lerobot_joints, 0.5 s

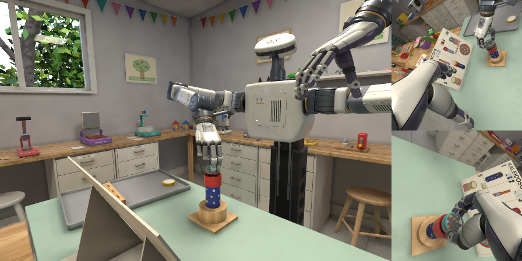R joints 102 26 -106 100 85 -43 23, 543 25 188, 0 0 -100, 57 82 0, 39, tips 15 19 124, 23 73 125, 6 73 125, -10 43 56, -22 42 51. L joints 89 66 -50 98 105 -92 -12, 498 322 403, 0 0 -100, -66 75 0, 96, tips 15 12 123, 21 -106 124, 4 -106 125, -13 -107 122, -28 -104 102. Torso joints 666. Base. Camera 1016 450 389, -68 -72 -14, -73 69 -2
{"right_j1.pos": 102.4, "right_j2.pos": 26.4, "right_j3.pos": -106.2, "right_j4.pos": 100.3, "right_j5.pos": 85.1, "right_j6.pos": -43.0, "right_j7.pos": 23.3, "right_grip.pos": 40, "right_thumb_x.pos": 14.9, "right_thumb_y.pos": 19.4, "right_thumb_z.pos": 124.1, "right_index_x.pos": 23.4, "right_index_y.pos": 72.7, "right_index_z.pos": 125.2, "right_middle_x.pos": 5.7, "right_middle_y.pos": 73.1, "right_middle_z.pos": 125.1, "right_ring_x.pos": -10.1, "right_ring_y.pos": 43.1, "right_ring_z.pos": 55.8, "right_little_x.pos": -22.0, "right_little_y.pos": 41.8, "right_little_z.pos": 50.6, "left_j1.pos": 89.0, "left_j2.pos": 66.3, "left_j3.pos": -50.2, "left_j4.pos": 97.8, "left_j5.pos": 104.7, "left_j6.pos": -92.4, "left_j7.pos": -11.9, "left_grip.pos": 100, "left_thumb_x.pos": 15.1, "left_thumb_y.pos": 12.0, "left_thumb_z.pos": 123.1, "left_index_x.pos": 21.1, "left_index_y.pos": -105.7, "left_index_z.pos": 124.2, "left_middle_x.pos": 4.0, "left_middle_y.pos": -106.2, "left_middle_z.pos": 125.3, "left_ring_x.pos": -12.5, "left_ring_y.pos": -106.9, "left_ring_z.pos": 121.5, "left_little_x.pos": -28.1, "left_little_y.pos": -104.4, "left_little_z.pos": 102.2, "t1.pos": 666.0, "forward.pos": 0.0, "left.pos": 0.0, "turn_left.pos": 0.0}

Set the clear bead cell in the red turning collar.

{"right_j1.pos": 101.6, "right_j2.pos": 26.4, "right_j3.pos": -106.4, "right_j4.pos": 100.0, "right_j5.pos": 85.0, "right_j6.pos": -42.7, "right_j7.pos": 23.0, "right_grip.pos": 25, "right_thumb_x.pos": 18.1, "right_thumb_y.pos": 60.3, "right_thumb_z.pos": 108.2, "right_index_x.pos": 21.5, "right_index_y.pos": 50.9, "right_index_z.pos": 119.0, "right_middle_x.pos": 5.7, "right_middle_y.pos": 52.3, "right_middle_z.pos": 117.4, "right_ring_x.pos": -10.4, "right_ring_y.pos": 42.5, "right_ring_z.pos": 56.1, "right_little_x.pos": -21.6, "right_little_y.pos": 41.9, "right_little_z.pos": 50.5, "left_j1.pos": 89.0, "left_j2.pos": 66.4, "left_j3.pos": -50.2, "left_j4.pos": 97.8, "left_j5.pos": 104.7, "left_j6.pos": -92.4, "left_j7.pos": -11.9, "left_grip.pos": 100, "left_thumb_x.pos": 15.1, "left_thumb_y.pos": 12.0, "left_thumb_z.pos": 123.1, "left_index_x.pos": 21.1, "left_index_y.pos": -105.7, "left_index_z.pos": 124.2, "left_middle_x.pos": 4.0, "left_middle_y.pos": -106.2, "left_middle_z.pos": 125.3, "left_ring_x.pos": -12.5, "left_ring_y.pos": -106.9, "left_ring_z.pos": 121.5, "left_little_x.pos": -28.1, "left_little_y.pos": -104.4, "left_little_z.pos": 102.2, "t1.pos": 666.0, "forward.pos": 0.0, "left.pos": 0.0, "turn_left.pos": 0.0}
